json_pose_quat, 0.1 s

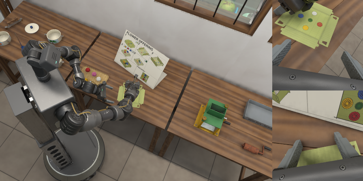R 652 50 16, 45 54 -71, 77 -64 0, 70. L 425 -1 94, 67 -32 -67, -43 -90 0, 110. Base. Camera 24 -808 1768, 30 39 -87, 84 -53 5
{"right": {"position": [0.652, 0.050, 0.016], "rotation": [0.163, -0.836, -0.392, -0.347], "gripper": 0.070}, "left": {"position": [0.425, -0.001, 0.094], "rotation": [0.090, 0.890, -0.203, 0.398], "gripper": 0.110}, "base": [0.000, 0.000, 0.000]}

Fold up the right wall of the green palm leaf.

{"right": {"position": [0.646, 0.043, 0.014], "rotation": [0.162, -0.838, -0.390, -0.347]}}
